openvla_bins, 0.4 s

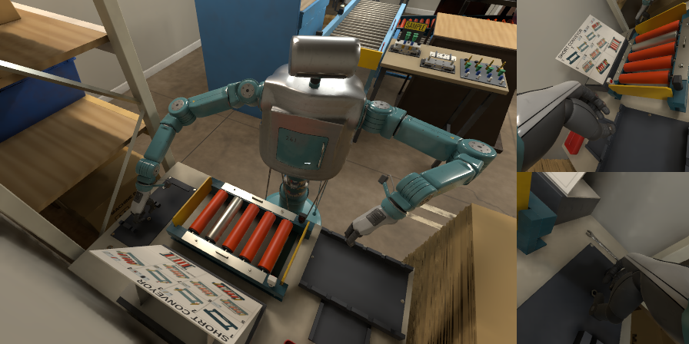R -469 189 1042, -1 66 75, -48 66 -58, 13, tips 17 27 106, 17 67 108, 7 43 74. L 296 197 751, -2 65 76, 89 -33 31, 20, tips 15 -29 125, 21 -64 125, 4 -64 125. Base. Camera 941, 1 -65 -76

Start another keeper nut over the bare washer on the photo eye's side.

128 128 129 128 128 128 35 128 128 128 128 128 128 128 128 128 128 128 128 128 128 128 53 128 128 128 128 128 128 128 128 128 128 128 128
